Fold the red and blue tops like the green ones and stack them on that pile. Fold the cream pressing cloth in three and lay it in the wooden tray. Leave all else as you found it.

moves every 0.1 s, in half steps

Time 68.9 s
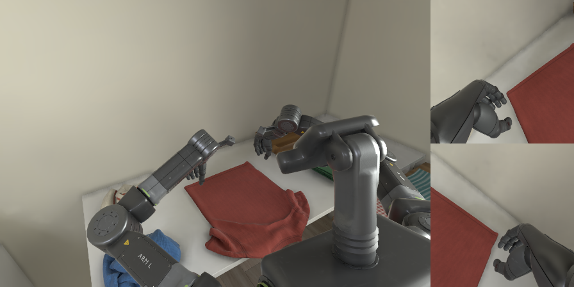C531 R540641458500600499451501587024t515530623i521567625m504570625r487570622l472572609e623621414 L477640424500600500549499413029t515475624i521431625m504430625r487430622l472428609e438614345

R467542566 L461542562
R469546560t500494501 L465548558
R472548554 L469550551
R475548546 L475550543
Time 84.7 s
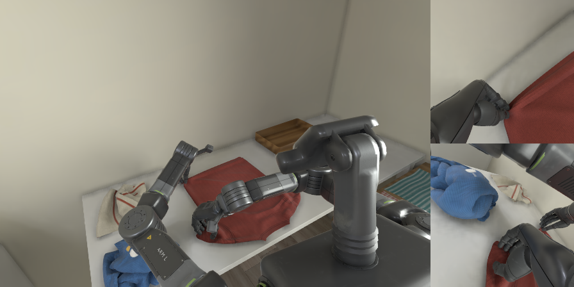C531 R485666385500600500414500551030t515524624i521569626m504569625r488570622l472572609e575631408 L460665453500600500548500412000t515460626i522447626m502452624r487453622l473451609e449626355

R502504499
Ri500494500m500496500r500495500l500495500
R504504498t500504500i500494500m500496500r500495500l500495500
Rt500504500i500494500m500496500r500495500l500495500
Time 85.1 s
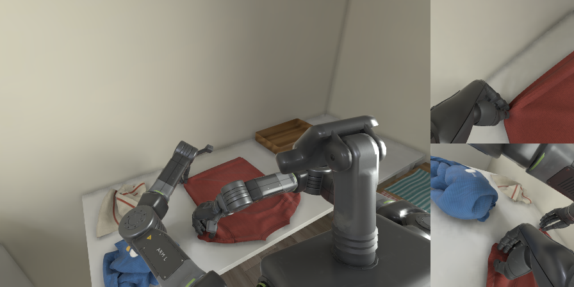C531 R484666385500600500414500551020t515529624i521562626m504564625r488564622l472566609e575631408 L459665453500600500548500412000t515460626i522447626m502452624r487453622l473451609e449626355

R504504498500500500500i500494499m500496500r500495500l500495500
Rt500504500i500494499m500496500r500495500l501495500
R504502498t500504500i500495500m500496500r500495500l501495500
Rt501505500m500496500r500494500l500495500
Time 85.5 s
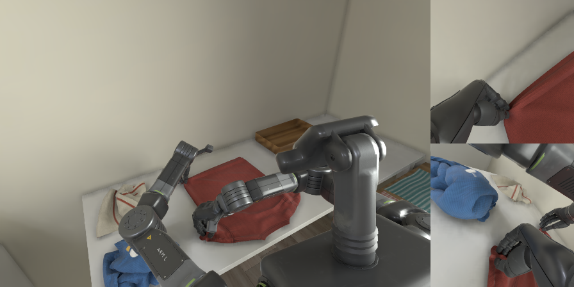C531 R484666385500600500414499551009t514533624i521555625m504559625r488558622l473559609e575631408 L460665453500600500548500412000t515460626i522447626m502452624r487453622l473451609e449626355

R504504498t501505500i500496500m500496500r500494500l500495500
Rt500505500i500495500m500496501r500494500l500495500
Rt500505500i500495500m500496501r500494500l500495500
Rt500506500i500494499m500495500r500494499l500495500
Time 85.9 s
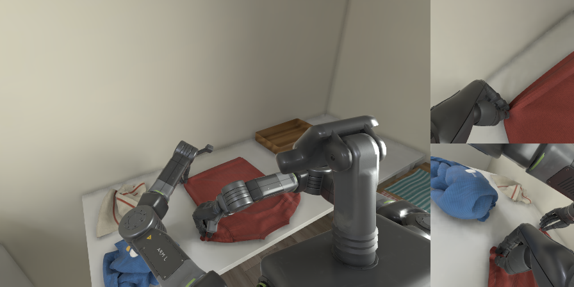C531 R485666384499600500414499551002t515536625i521552626m504554626r487551622l472553609e575631408 L460665453500600500548500412000t515460626i522447626m502452624r487453622l473451609e449626355

R502504499m500494499l500496500
Rt500502499m500494499
Rt500506498m500499499r500499500
R504504498t502520493i499490496m501496497
Rt504534486i498484493m501493496
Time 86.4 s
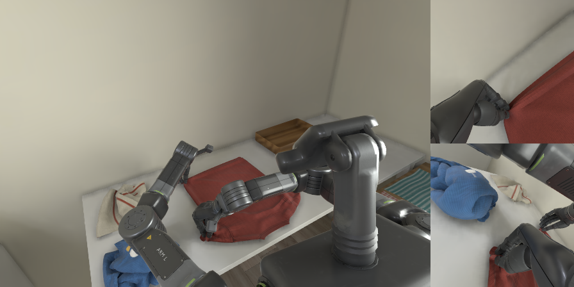C531 R484666385500600500414499551000t515536626i521550625m504551626r487547622l472549609e575631408 L459665453500600500548500412000t515460626i522447626m502452624r487453622l473451609e449626355

Rt505542479i497479490m501490495
hold
hold
Ri497478489m500491495
hold
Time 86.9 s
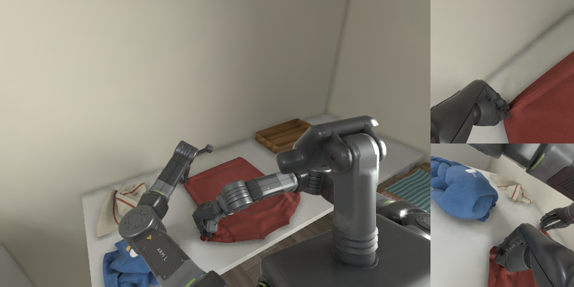C531 R485666384500600500414500551000t515538625i522551626m504550625r487547622l472549609e575631408 L460665453500600500548500412000t515460626i522447626m502452624r487453622l473451609e449626355

hold
hold
hold
R505492502497500504500 L502492499499500503500
R508480502496500505500 L504484500497498504500
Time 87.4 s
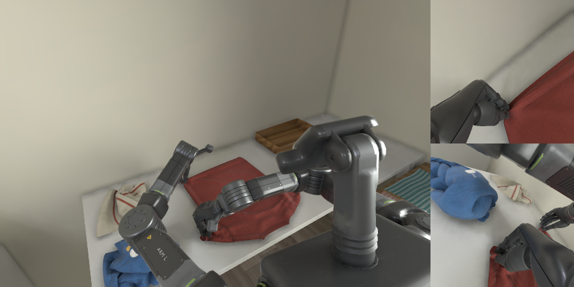C531 R485665385499600499414499551000t515539625i522552626m503549624r487547622l472549609e576631409 L459665453500600500548500412000t515460626i522447626m502452624r487453622l473451609e449626355

R511470503495500507500 L507480501498498505500
R514466504498500508500t505539479 L510478501498500505500
R516466505496500509500 L508480502498500505500
R517466507495500507500 L508480502497500506500
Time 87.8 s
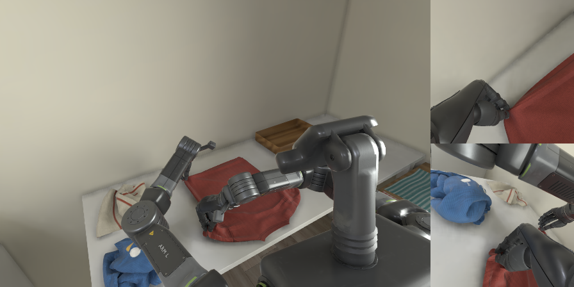C531 R487659385493600496414496551000t515539625i522552626m503549624r487547622l472549609e579630410 L460661453496600498549500413000t515460626i522447626m502452624r487453622l473451609e451624357

R520468507495500507500 L511482503
R522468511496500509500 L514480504497500506500
R529470512494500510500 L515480506
R535468515494500510500 L517480507497500506500
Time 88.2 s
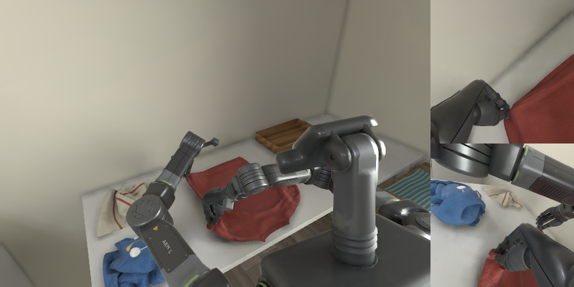C531 R491654388488599493415493551000t515539625i522552626m503549624r487547622l472549609e585629412 L463658455493600496549500413000t515460626i522447626m502452624r487453622l473451609e453621360

R541470517494500510500 L518482508497500506500
R544472519494500510500 L521482509497500506500
R545476521494500510500 L524484510497500506500
R549478523494500510500 L524486510497500506500
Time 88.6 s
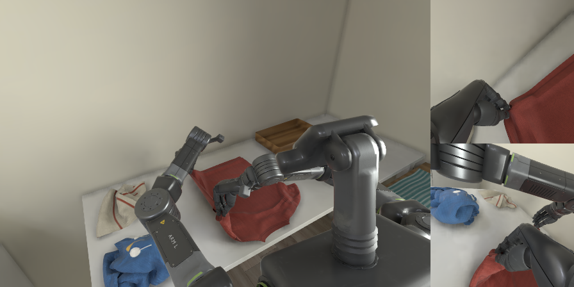C531 R499649392481598489415489552000t515539625i522552626m503549624r487547622l472549609e596630414 L466655457489599494549500413000t515460626i522447626m502452624r487453622l473451609e458619363

R552480524494500510500 L525486512497500506500
R554484523494500510500e570518499 L526488511497500506500
R556488524494500510500e574522494 L526492511497500506500
R556494524494500510500 L526494511498500505500
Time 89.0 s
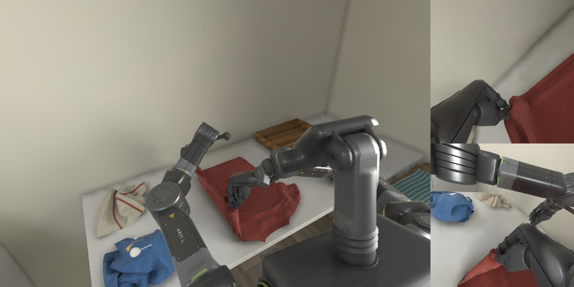C531 R509646396474595485416485552000t515539625i522552626m503549624r487547622l472549609e610633414 L471653459485598491549500413000t515460626i522447626m502452624r487453622l473451609e464617367

R557498526494500510500 L526496513498500505500
R555502527494500510500 L526498513497500506500
R555504525494500510500 L525502512497500506500
R554506523494500510500 L524502510497500506500
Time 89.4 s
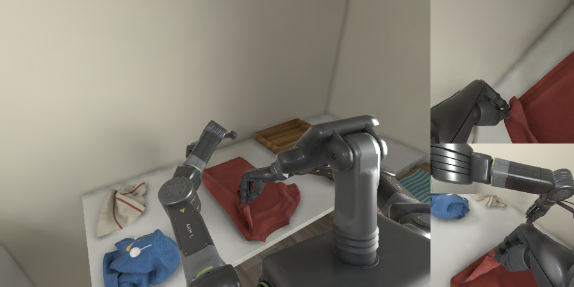C531 R520646402467593482417481553000t515539625i522552626m503549624r487547622l472549609e626636411 L476654462481598489549500413000t515460626i522447626m502452624r487453622l473451609e471615370

R550510521494500510500 L524504510497500506500
R545514521494500510500 L522504511497500506500
R543518520494500510500 L520508507498500505500
R539522517494500510500 L517510507498500505500
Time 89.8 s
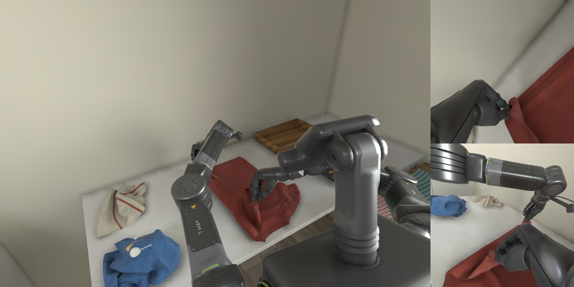C531 R529649406461589478419478554000t515539625i522552626m503549624r487547622l472549609e640640406 L480655464477596487549500413000t515460626i522447626m502452624r487453622l473451609e479615373

R533524514495500507500 L514514504498500505500
R526526511495500507500 L512514505497500506500
R521526509496500509500 L508514502
R517528507496500509500 L508512502497500504500
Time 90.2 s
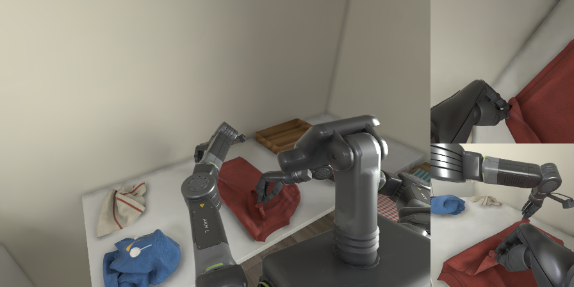C531 R534655408456586475420475555000t515539625i522552626m503549624r487547622l472549609e649642400 L482658466474595485549500413000t515460626i522447626m502452624r487453622l473451609e485616374

R515528506496500509500 L504514500498500505500
R511528503495500507500 L504514500498500505500
R510528501495500507500 L504516498498500505500
R507528501497500506500 L504512498497500504500
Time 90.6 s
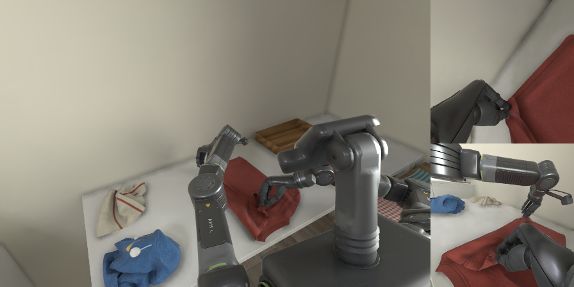C531 R536661409451583472421472555000t515539625i522552626m503549624r487547622l472549609e654644395 L483661466470594484549500413000t515460626i522447626m502452624r487453622l473451609e490617375

R504518500 L501508497
R502506499499500503500
hold
hold
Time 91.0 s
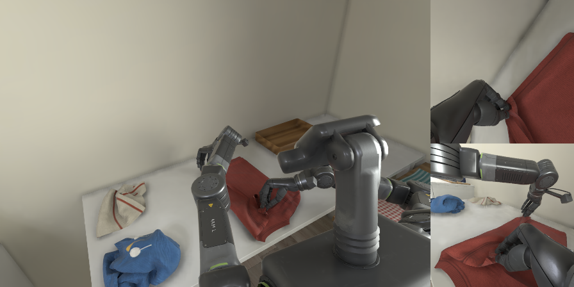C531 R536662410450582472422471555000t515539625i522552626m503549624r487547622l472549609e655645394 L483662466470594483549500413000t515460626i522447626m502452624r487453622l473451609e492618375

hold
hold
R498498496 L497498495
R495498496
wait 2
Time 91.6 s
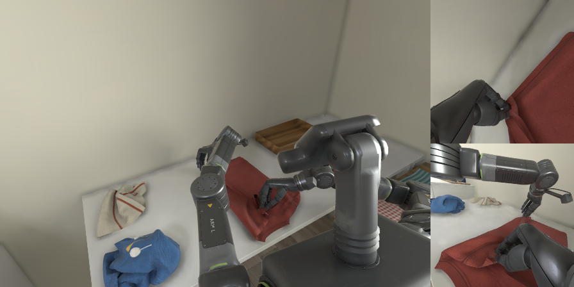C531 R536662410450582472422471555000t515539625i522552626m503549624r487547622l472549609e655646394 L483662466470594483549500413000t515460626i522447626m502452624r487453622l473451609e491618375

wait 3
Rt505538480i497477489 Lt505460480i497524489
Rt503524488i498489495m501500498r500507501l499506501 Lt503474488i498513494m502500498r500493501l499494501
Rt501500497i499507499m500512500r499516501l498515501 Lt501500497i499494499m501488501r499484501l498486501
Rt501484499i500517500m500517501r500523500l499522500 Lt500517499i499484499m500478501r500475501l499479500
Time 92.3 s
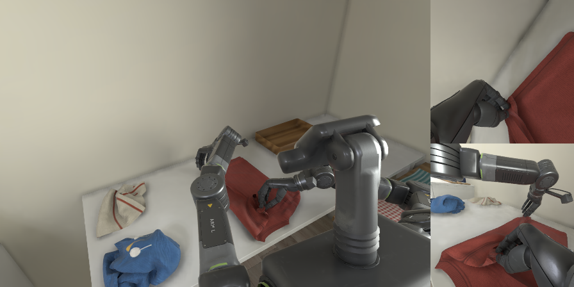C531 R536662410450582472422471555001t514540623i521556626m503556624r487557622l471559610e655646394 L483662466470594483549500413000t515459624i521444626m503445625r487442623l471442610e491618375

Rt501479500i500519499m501520501r501520500l501516500 Lt500522499i499482499m501483500r500482500l500481499
Ri500516499r501511499l501508499 Lt500520500i500485499m501486500r501490499l501489499
Rt500493500i500506499m501507500l502505499 Lt500508500i500494500m501494500l501494499
Ri500501500m500501500 Lt500501500m500497500
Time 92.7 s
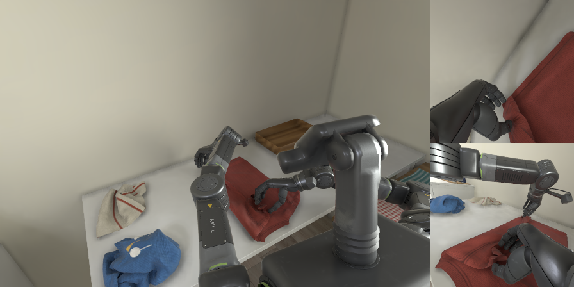C531 R536662409450582472422471555037t515521624i521573625m504573625r488572621l472572609e655646394 L483662466470594483549500413037t515480624i521427625m504428625r487428622l472426609e491618375

Li500501500
Rl500501500
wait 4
R502496499 L499496494
R506486503 L502488495502500499500
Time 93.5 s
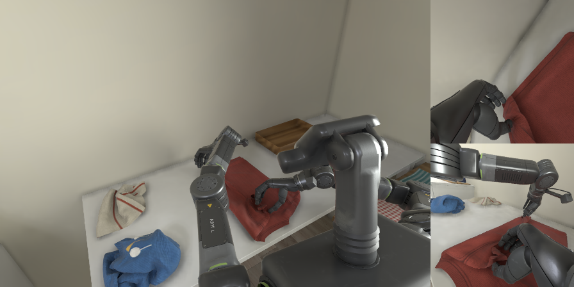C531 R536662410450582472422471555036t515521624i521572625m504572625r488572621l472574609e655646394 L483662466470594483549500413035t515479624i521428625m504428625r487428622l472425609e491618375

R514474508 L506480494503500496500
R518466513501502497500 L508474493503500494500
R521466514502502492500 L506472490503500494500
R520464516506504485500 L503470489505500493500e475484495
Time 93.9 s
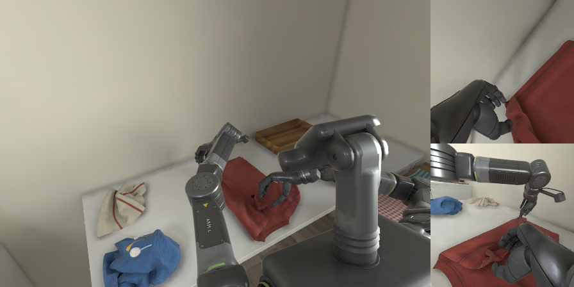C531 R540657413452584473422473556036t515521624i521572625m504572625r488572621l472574609e657642394 L485658465473595485549500413035t515479624i521428625m504428625r487428622l472425609e488616375

R520464516508504482500 L502470487505500493500e472484495
R520460516511506478500 L501468486504500491500e468484492
R523460517511506474500 L502466483506500490500e466484491
R522458520512506471500 L501462481505500488500
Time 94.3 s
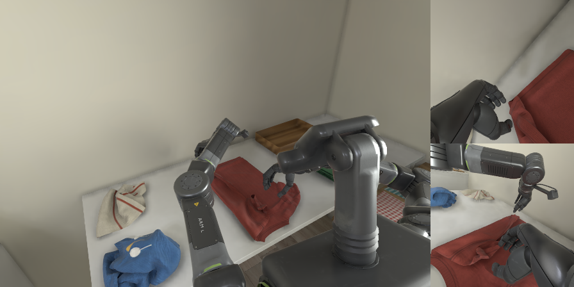C531 R545650417465591481420481558036t515521624i521572625m504572625r488572621l472574609e655636397 L485652463479597489549501413035t515479624i521428625m504428625r487428622l472425609e481613373

R523458522512506471500 L501462477505502488500
R527460524511508474500 L504462473505502488500e459482483
R529460528510510476500 L505462468506502490500
R530460529510510481500 L508460459506504490500
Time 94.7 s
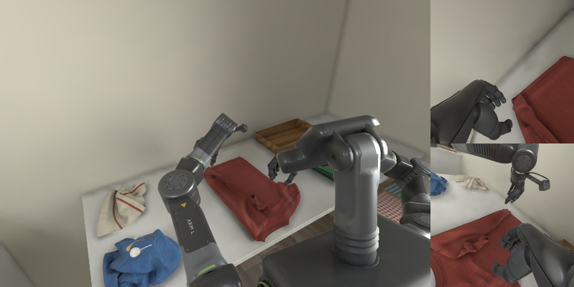C531 R551642422480597489421491561036t515521624i521572625m504572625r488572621l472574609e652629401 L487645459486599493548500412035t515479624i521428625m504428625r487428622l472425609e472609370

R530462529508510485500 L510462451504504491500
R526464531506510485500 L511460444504504491500
R524466532507508487500 L512464439504504491500
R522470531507508487500 L510466435504506491500
